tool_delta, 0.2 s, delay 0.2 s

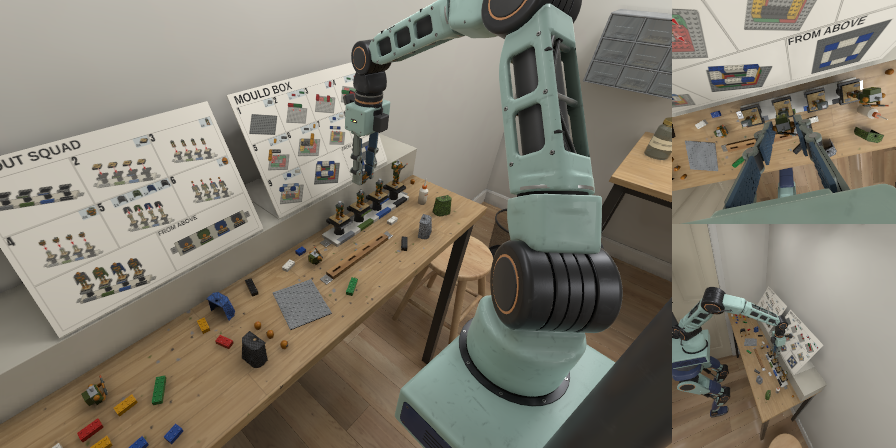R 76 471 826, -1 100 -1, 69 1 72, 35. Base. Camera 635, 1 61 79, 100 -1 0

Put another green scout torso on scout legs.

R500500506500500500490 B500500500
